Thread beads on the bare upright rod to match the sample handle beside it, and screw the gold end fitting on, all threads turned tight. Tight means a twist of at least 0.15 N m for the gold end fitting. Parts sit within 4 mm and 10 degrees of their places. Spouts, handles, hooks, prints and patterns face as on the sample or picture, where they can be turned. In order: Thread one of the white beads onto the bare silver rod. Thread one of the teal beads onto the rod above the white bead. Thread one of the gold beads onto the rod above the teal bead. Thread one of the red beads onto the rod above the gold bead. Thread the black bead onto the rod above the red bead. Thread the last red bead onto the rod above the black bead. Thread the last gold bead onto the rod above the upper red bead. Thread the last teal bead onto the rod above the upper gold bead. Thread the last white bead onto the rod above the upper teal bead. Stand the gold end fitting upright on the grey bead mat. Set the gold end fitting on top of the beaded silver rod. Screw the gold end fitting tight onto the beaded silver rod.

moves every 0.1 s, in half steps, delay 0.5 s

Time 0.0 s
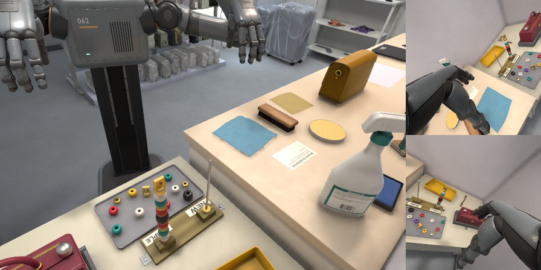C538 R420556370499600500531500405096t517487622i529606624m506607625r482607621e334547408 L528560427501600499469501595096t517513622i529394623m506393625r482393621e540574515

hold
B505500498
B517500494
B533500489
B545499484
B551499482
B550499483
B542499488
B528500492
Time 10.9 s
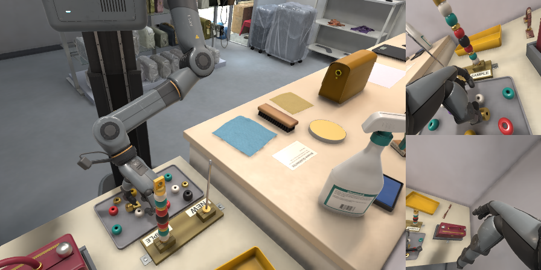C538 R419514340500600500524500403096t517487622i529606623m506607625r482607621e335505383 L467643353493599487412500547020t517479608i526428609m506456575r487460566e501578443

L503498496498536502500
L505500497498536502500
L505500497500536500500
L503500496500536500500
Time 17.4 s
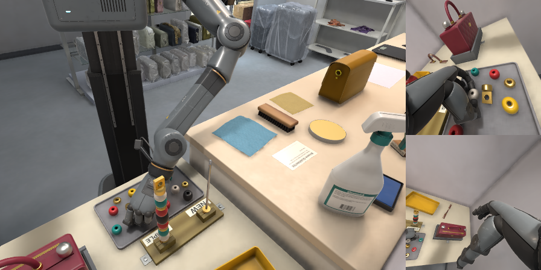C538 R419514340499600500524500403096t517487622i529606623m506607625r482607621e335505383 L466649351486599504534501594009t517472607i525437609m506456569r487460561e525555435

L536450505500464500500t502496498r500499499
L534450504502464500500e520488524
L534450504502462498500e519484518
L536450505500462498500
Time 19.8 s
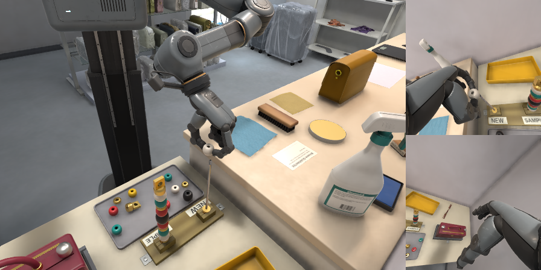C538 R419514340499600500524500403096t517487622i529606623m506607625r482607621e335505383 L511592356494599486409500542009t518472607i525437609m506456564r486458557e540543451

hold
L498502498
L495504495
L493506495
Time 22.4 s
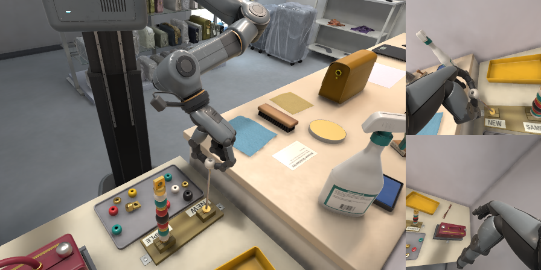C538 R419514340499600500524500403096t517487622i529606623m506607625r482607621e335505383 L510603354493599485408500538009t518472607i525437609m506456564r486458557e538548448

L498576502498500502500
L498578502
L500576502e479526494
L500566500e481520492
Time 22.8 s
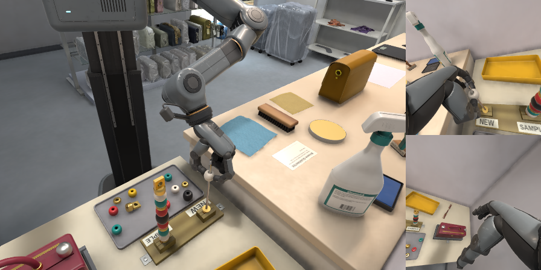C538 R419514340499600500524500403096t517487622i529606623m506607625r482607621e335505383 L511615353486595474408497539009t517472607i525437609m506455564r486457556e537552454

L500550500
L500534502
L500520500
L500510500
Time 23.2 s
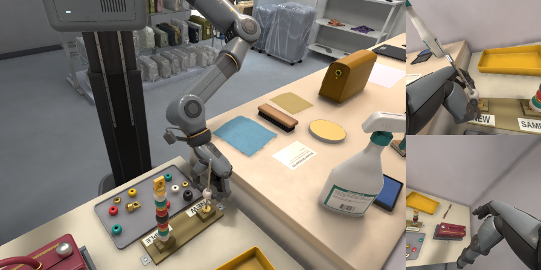C538 R419514340499600500524500403096t517487622i529606623m506607625r482607621e335505383 L510632354485595473408497539009t517472607i525437609m506455564r486457556e533559454

hold
hold
hold
Lt501497499i500505498
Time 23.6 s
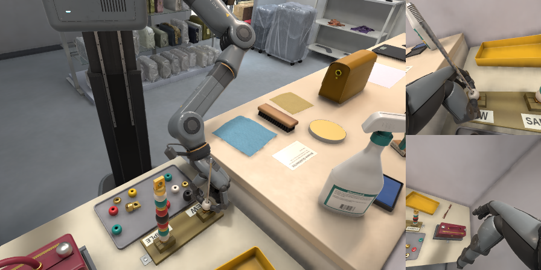C538 R419514340499600500524500403096t517487622i529606623m506607625r482607621e335505383 L510641353485595473408497539009t517472607i525437609m506455564r486457556e530562453

Lt500499500i500502500
Lt500501500i500499500
Lt500502500i500499500
Lt500502500i500499500
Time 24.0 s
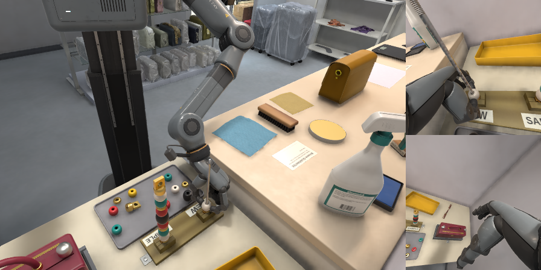C538 R419514340499600500524500403096t517487622i529606623m506607625r482607621e335505383 L510641353485595473408497539009t517472607i525437609m506455564r486457556e530562453

Lt500503500i500498500
Lt500506501i501493500m500500502r500501502
Lt500505500m500501505r500501505
Lt500502500i500496500m500502507r500501505
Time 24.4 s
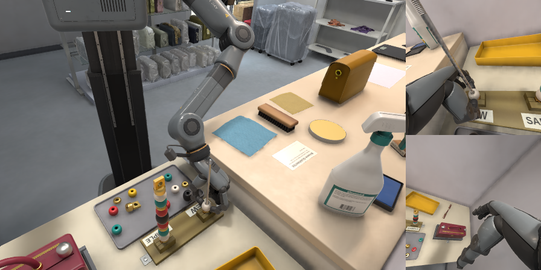C538 R419514340499600500524500403096t517487622i529606623m506607625r482607621e335505383 L510641353485595473408497539011t517473607i526435609m506455564r486457556e530562453

Lm500501507r500501505
Lm500500506r500501505
Lr500501504
L500498502
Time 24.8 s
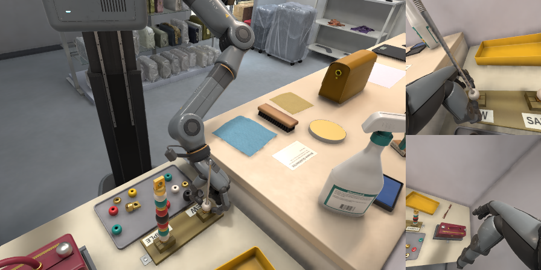C538 R419514340499600500524500403096t517487622i529606623m506607625r482607621e335505383 L510641353485595473408497539020t517479608i526430609m506455566r487458559e530562453

L500494512
L501488525
L494482544502502498500
L479478555504504499500r500500501e521486528
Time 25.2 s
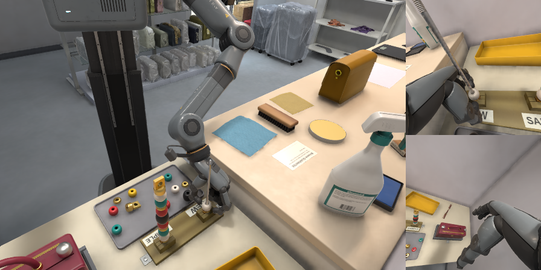C538 R419514340499600500524500403096t517487622i529606623m506607625r482607621e335505383 L510641353485595473408497539020t517479608i526429609m506456574r487459565e530562453

L446488539505504497500e501502506
L414502512505504497500e472526476
L396512489505504497500e451538456
L395514474505504497500e441536446
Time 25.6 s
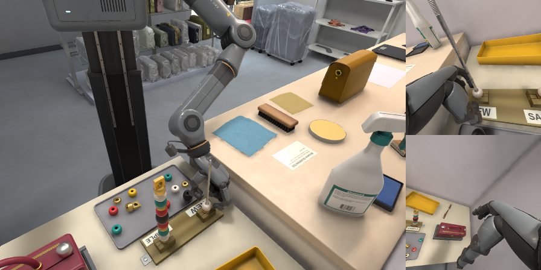C538 R419514340499600500524500403096t517487622i529606623m506607625r482607621e335505383 L509638360486595474408497540020t517479608i526429609m506456574r487459566e532561457

L399512465505506497500e434532439
L404512458505506497500e429526436
L410512450505504497500e421520434
L412512447505504497500e416512435
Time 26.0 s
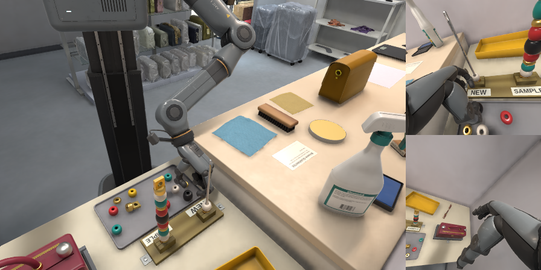C538 R419514340499600500524500403096t517487622i529606623m506607625r482607621e336505383 L491639362487597477409498542020t517479608i526429609m506456574r487459567e528565454

L419510446505504497500e418506440
L428510450505504497500e422500449
L448506464
L469502480500502498500
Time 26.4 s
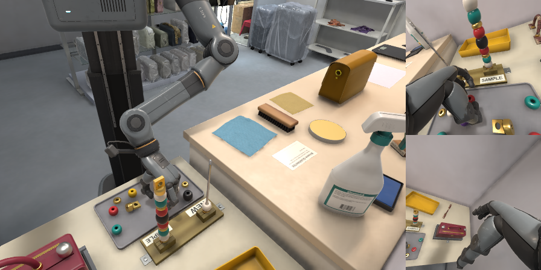C538 R419514340499600500524500403096t517487622i529606623m506607625r482607621e335505383 L473641354489598481411499545020t517479608i526429609m506456574r487459567e513571440

L487502492
hold
hold
hold
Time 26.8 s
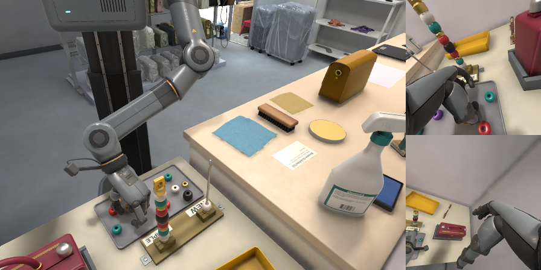C538 R418514339499600500524500403096t517487622i529606623m506607625r482607621e335505383 L457644343491598485412499547020t517479608i526429609m506456574r487459567e496571429

hold
L495504495t500498500i500502500
L492510490i500502499r500500499
L494516491500502500500i500502500r500501500
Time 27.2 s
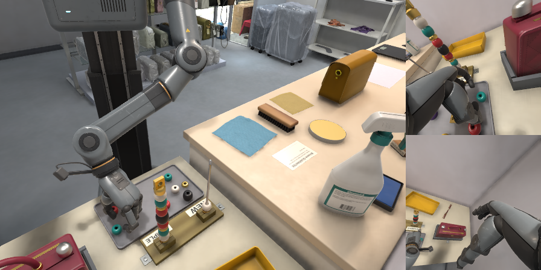C538 R419514340499600500524500403096t517487622i529606623m506607625r482607621e335505383 L456644342491598485412499547020t517479608i526429609m506456574r487459567e494571428

L495522495t500499500i500502500
L498522498i500500501
L500516500
L500508500
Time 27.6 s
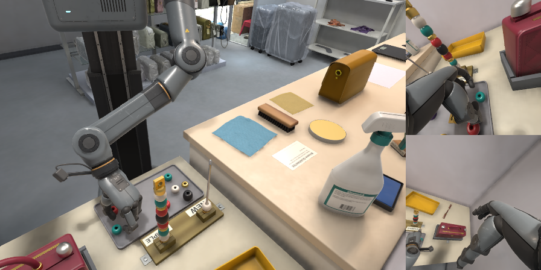C538 R419514340499600500524500403096t517487622i529606623m506607625r482607621e335505383 L455645341491598485412499547018t517478608i526430609m506456574r487459567e492571428

hold
L500500500
hold
Lt500498500i500503499
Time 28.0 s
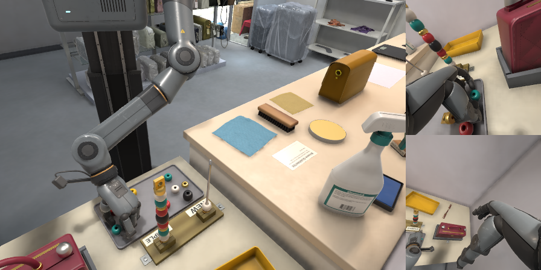C538 R419514340499600500524500403096t517487622i529606623m506607625r482607621e335505383 L454649340491598485412499548016t517477608i526431609m506456574r487460567e489571427

Lt500495500i499506499
hold
Li499505500
Lt500502500i500501500
Lt501500499i500502499m500500499r500499498
Lt501496498i500504498m500500497r500500497
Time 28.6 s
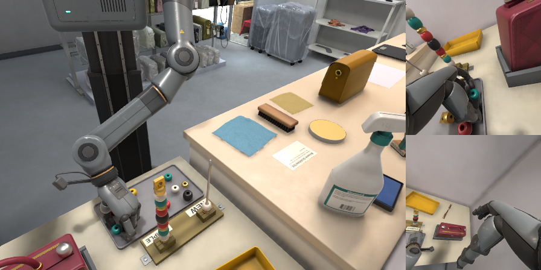C538 R419514340499600500524500403096t517487622i529606623m506607625r482607621e335505383 L454650340491598485412499548012t517474608i526435609m506456574r487460567e489571427

Lt501495498i500504498r500500497
Lt501494498i500506498m500500497r500500497
Lm500500497r500500497
Lm500500497r500500497
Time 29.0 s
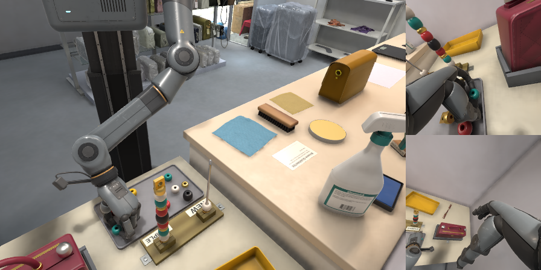C538 R419514340499600500524500403096t517487622i529606623m506607625r482607621e335505383 L454650340491598485412499548012t517474608i525436609m506456574r487460566e489571427

Lm500500497r500500497
Lm500500497r500500497
hold
Lm500500497r500499498
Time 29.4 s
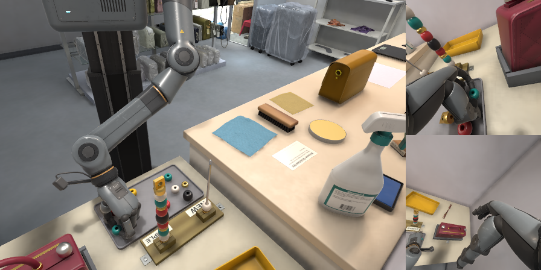C538 R419514340499600500524500403096t517487622i529606623m506607625r482607621e335505383 L454650340491598485412499548009t517472607i525437609m506456570r487460562e489571427

hold
L500498500
L500488500t500495499m500499498r500499499
L504474503
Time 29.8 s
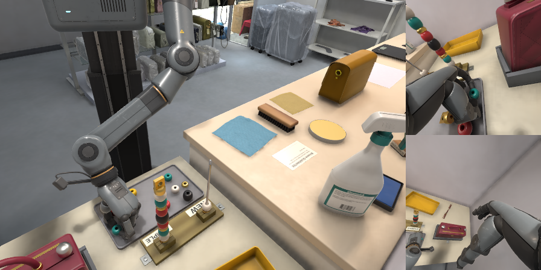C538 R419514340499600500524500403096t517487622i529606623m506607625r482607621e335505383 L454650340491598485412499548009t517472607i525437609m506456567r487460559e489571427

L515452509500498500500e538490501
L526436515
L539424520500498500500
L550418526500496500500
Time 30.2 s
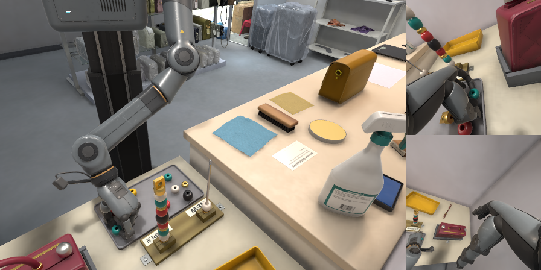C538 R419514340500600500524500403096t517487622i529606623m506607625r482607621e335505383 L454648340491598485412499548009t517472607i525437609m506455563r487458557e489571427

L554416528500496500500e569484523
L554418528502496500500e565478520
L552418528502496498500
L552418528502496498500
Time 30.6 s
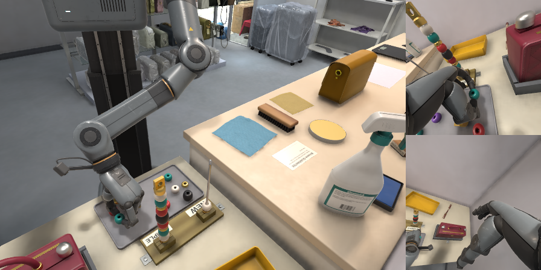C538 R419514340500600500524500403096t517487622i529606623m506607625r482607621e335505383 L459636343491598484412499547009t516472608i525437609m506455563r487458557e500569429

L554418528500496500500
L558420527500496500500e552472526
L567428525502496498500
L578436519502496498500
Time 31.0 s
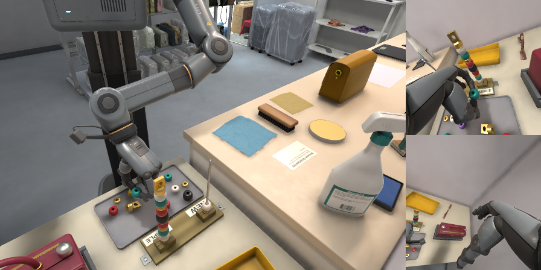C538 R419514340500600500524500403096t517487622i529606623m506607625r482607621e335505383 L471617349491598484410499544009t516472608i525437609m506455563r487458557e514565435

L588454510500496500500
L593472503500496500500e545466541
L592488499500496500500e538468536
L582498497e529476532
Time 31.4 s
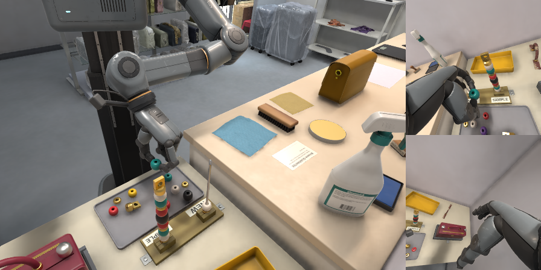C538 R419514340500600500524500403096t517487622i529606623m506607625r482607621e335505383 L484600355492598484409499542009t516472608i525437609m506455563r487458557e525560441

L560502495500498498500t503495498i500506497r500499500e518484522
L535500496
L514502499500498500500
L504500499
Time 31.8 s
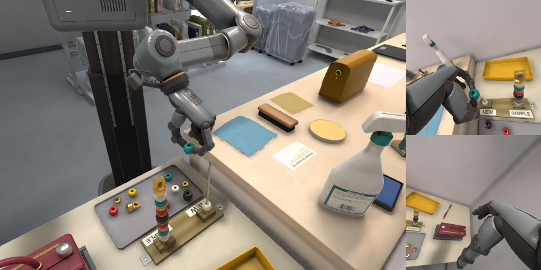C538 R419514340500600500524500403096t517487622i529606623m506607625r482607621e335505383 L503593357492598484408499539009t516472608i525437609m506455563r487458557e535553450

hold
hold
hold
L498502500
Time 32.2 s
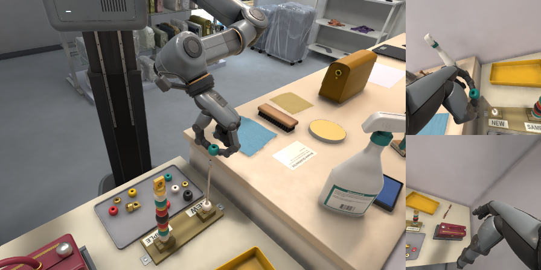C538 R419514340499600500524500403096t517487622i529606623m506607625r482607621e335505383 L512593356493598484407499538009t517472608i525437609m506455563r486457557e538551453

L494504497
L493504493
L493504493
L493508493
L497510495
L498510498
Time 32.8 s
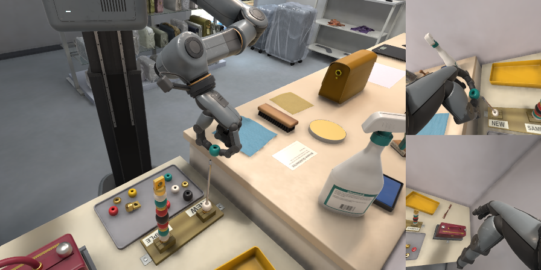C538 R419514340499600500524500403096t517487622i529606623m506607625r482607621e335505383 L512594356493598484407499538009t517472608i525437609m506455563r486457557e537551453

L498510500
L498510500
L500510500
L500506500
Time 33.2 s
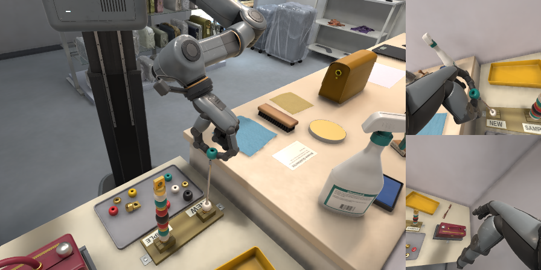C538 R419514340499600500524500403096t517487622i529606623m506607625r482607621e335505383 L511595354493598484407499538009t517472608i525437609m506455563r486457557e536552451

hold
L500500500
hold
L500502500
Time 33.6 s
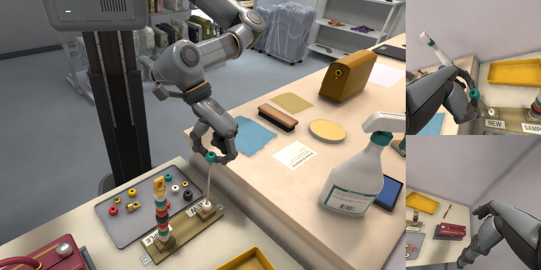C538 R419514340499600500524500403096t517487622i529606623m506607625r482607621e335505383 L511598354493598484407499538009t517472608i525437609m506455563r486457557e536553451

L500508500
L500518500
L500526500498500502500
L500532502495500503500
L502544502488500508500
L502558502484502511500e502514533
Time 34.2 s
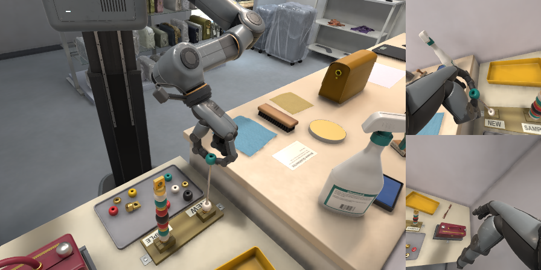C538 R419514340499600500524500403096t517487622i529606623m506607625r482607621e335505383 L511598354493598484407499538009t517472608i525437609m506455563r486457557e535554451

L502568502486502510500e497516526
L502574502491500504500e489522514
L500578502e483526505
L498576500e480526500
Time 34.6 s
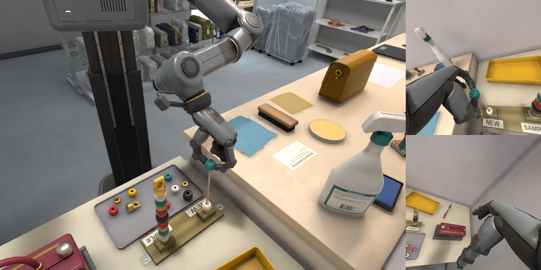C538 R419514340499600500524500403096t517487622i529606623m506607625r482607621e335505383 L511604354491598481407499538009t517472608i525437609m506455563r486457557e535556454

L498568500t500495498e482524499
L498558502e484520497
L500538502
L502520500
